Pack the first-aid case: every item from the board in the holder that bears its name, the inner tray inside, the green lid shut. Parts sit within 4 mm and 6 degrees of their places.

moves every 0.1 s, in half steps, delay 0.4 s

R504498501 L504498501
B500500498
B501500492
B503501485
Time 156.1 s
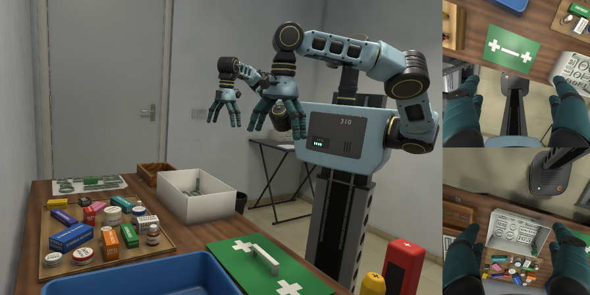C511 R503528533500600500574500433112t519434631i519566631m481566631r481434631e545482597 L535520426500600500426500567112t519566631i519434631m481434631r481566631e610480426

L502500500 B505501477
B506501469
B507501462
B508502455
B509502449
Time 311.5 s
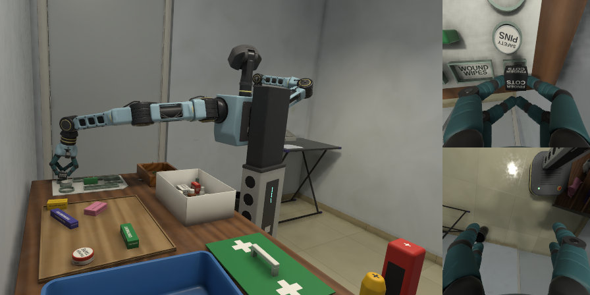C511 R557527707500600500431500427112t519434631i519566631m481566631r481434631e620483664 L333597545476597509416484449027t518521630i519477631m481494626r481505626e421527535

L502510500
L502512500
L502510499
L502508499t500485495i500527489
hold
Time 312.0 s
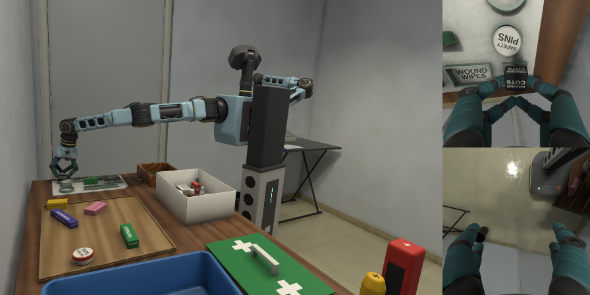C511 R557527707500600500431500427112t519434631i519566631m481566631r481434631e620483664 L333600545476597508415484449027t518521630i519477631m481494626r481505626e420528536

hold
hold
hold
Lt500492498i500514496m500504498r500495498
Lt500501500i500500501m500499500r500499500
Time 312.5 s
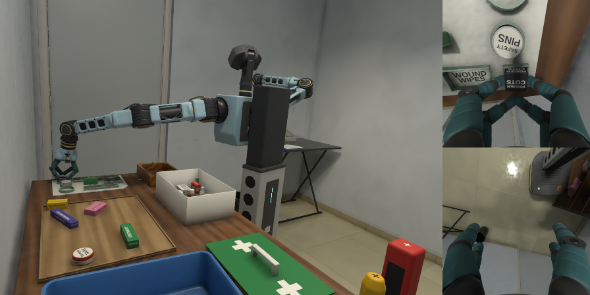C511 R557527707500600500431500427112t519434631i519566631m481566631r481434631e620483664 L333602545476597508415484449027t518521630i519478631m481494626r481505626e420530537

Lt500502500i500498500m500498500r500502500
Lt500504500i500496500m500496500r500504500
Lt500505500i500495500m500489502r500513502
Lt500506500i500495499m500486503r500516503
Lt500503501i500495500m500486504r500515504
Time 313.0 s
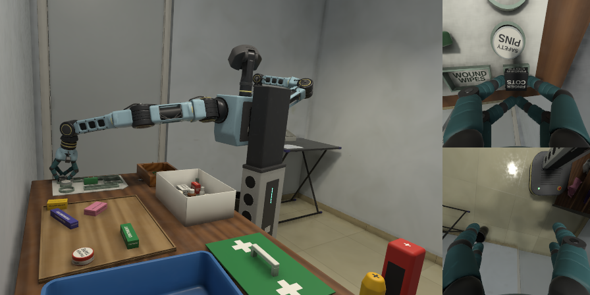C511 R557527707500600500431500427112t519434631i519566631m481566631r481434631e620483665 L333602545476597508415484449030t518523630i519477631m481492626r481506627e420530537

Lt500499501i500499500m500490503r500511503
L502488500i500502500m500494502
L502470500m500496501
L517454496498506500500t500504500i500498500m500493501r500507500e512466458
L544448486494518499500
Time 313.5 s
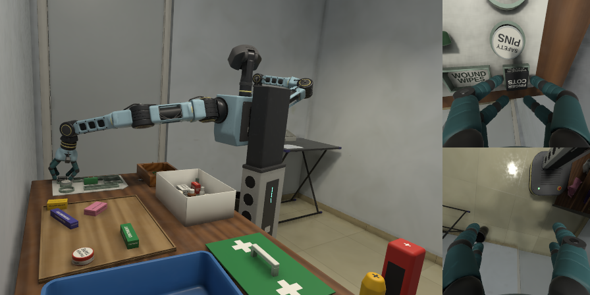C511 R557527707500600500431500427112t519434631i519566631m481566631r481434631e620483665 L333602545476597508415484449042t518529631i519471631m481478629r481521630e420530537

L576452466490536500500m500495500
L598460441484556500500i500498500
L603468419480570499500
L598476406478578497500
L585484401479580495500
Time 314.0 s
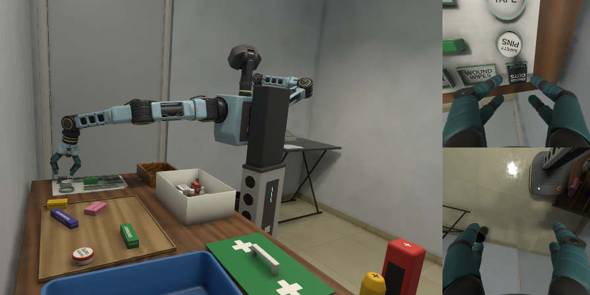C511 R557527707500600500431500427112t519434631i519566631m481566631r481434631e620482664 L337595544477597507412483455044t518531631i519470631m481470631r481530631e422525530

L573488396479582495500e567490442
L566492392479582493500e560494452
L559496388479582493500e552498463
L551500387479582493500
L544504383479580493500
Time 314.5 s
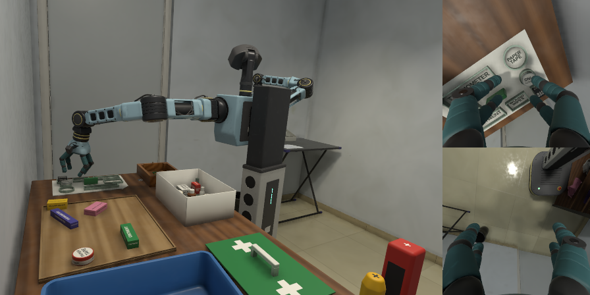C511 R557527707500600500431500427112t519434631i519566631m481566631r481434631e620482665 L357589526480598504402480508046t518531631i519469631m481469631r481531631e439519507

L536506381481576494500
L525508383483570492500
L512512394487560493500
L501514408489548495500
L492514428491536496500
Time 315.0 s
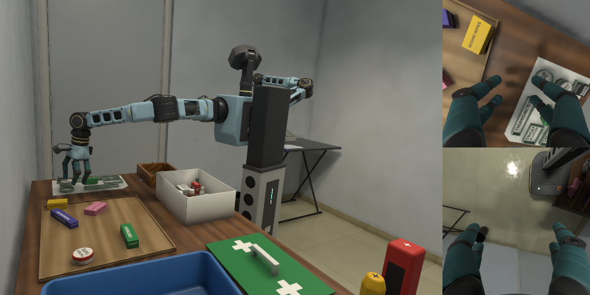C511 R557527707500600500431500427112t519434631i519566631m481566631r481434631e620483665 L368589501485599499425489566046t518531631i519469631m481469631r481531631e450518499

L486510445492526498500
L485506466496516499500
hold
hold
hold
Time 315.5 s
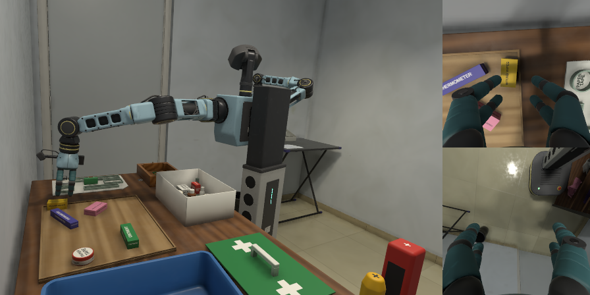C511 R557527706500600500431500427112t519434631i519566631m481566631r481434631e620483665 L369592480489599496456498590046t518531631i519469631m481469631r481531631e448519500

hold
hold
hold
L501500502
hold
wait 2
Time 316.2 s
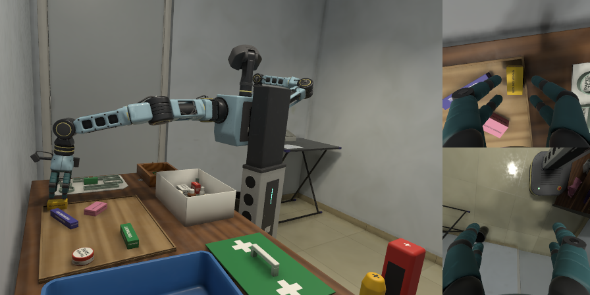C511 R557527707500600500431500427112t519434631i519566631m481566631r481434631e620483665 L368593477489599496460500592046t518531631i519469631m481469631r481531631e444520503

L502518499498500500500
L505536497
L505542497
L503536497t500495500i500505500m500505500r500495500
L502520499500502502500
L502508500t500495500m500505500
Lt500494500i500505500m500505500r500495500
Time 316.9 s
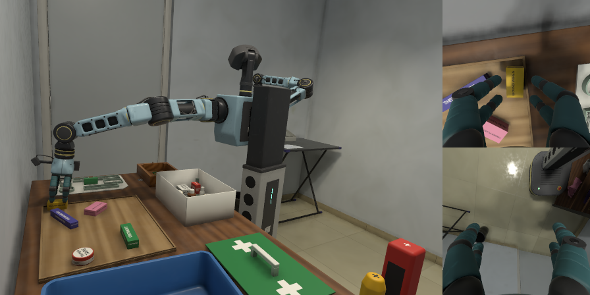C511 R557527707500600500431500427112t519434631i519566631m481566631r481434631e620483665 L368597477489599495460500592046t518531631i519469631m481469631r481531631e443520504

Lt500494500i500505500m500505500r500495500
Lt500494500i500505500m500505500r500495500
Lt500494500i500505500m500505500r500495500
Lt500499499i500499500m500505500r500495500
Lt500496499i500505499m500505499r500496499
